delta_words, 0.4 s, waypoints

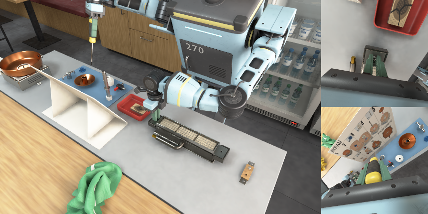R -300 422 957, -18 95 -27, -45 17 88, 29. L -29 737 752, 1 100 0, 58 0 81, 10. Base. Camera 802, -1 67 74, 100 1 0

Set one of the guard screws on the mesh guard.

R up 1 close 29 L right 3 down 1 near 1 close 10 B500500500
